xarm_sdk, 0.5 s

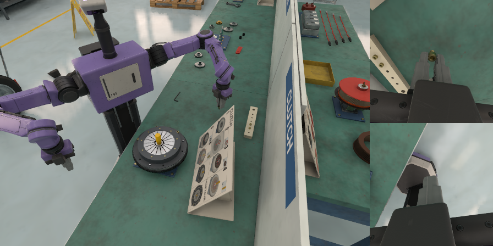R 399 -369 211, -1 1 -100, -20 -98 0, 0. L 447 388 152, 1 1 -100, -100 -5 -1, 12. Base. Camera 1044 -258 927, -57 39 -73, 59 81 -2
right.set_servo_cartesian([399.4, -369.4, 211.2, -179.7, 0.6, -11.7])
right.set_gripper_position(0)
left.set_servo_cartesian([446.7, 388.3, 151.7, -179.4, 0.5, -86.9])
left.set_gripper_position(109)
base.move(0.0, 0.0, 0.0)

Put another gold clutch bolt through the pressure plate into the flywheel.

right.set_servo_cartesian([399.8, -369.4, 211.1, -179.7, 0.5, -11.7])
left.set_servo_cartesian([444.9, 239.7, 154.3, -179.9, 0.2, -114.8])
left.set_gripper_position(0)
